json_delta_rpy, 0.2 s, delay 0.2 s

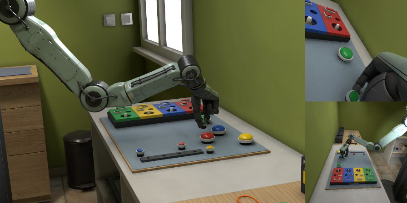R 708 135 61, 0 0 -100, 51 86 0, 11, tips 20 35 149, 21 78 150, 8 53 83, -13 49 74. Base. Camera 678 -1611 572, -9 97 -24, 100 8 -5

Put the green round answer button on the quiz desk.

{"arm": {"position": {"x": -36.8, "y": 26.4, "z": 8.9}, "rotation": {"roll": 0.0, "pitch": -0.4, "yaw": 0.3}, "grip": 0.00, "middle": {"middle_x": 0.0, "middle_y": -0.1, "middle_z": -2.5}, "ring": {"ring_x": 0.0, "ring_y": 0.3, "ring_z": -1.9}}}
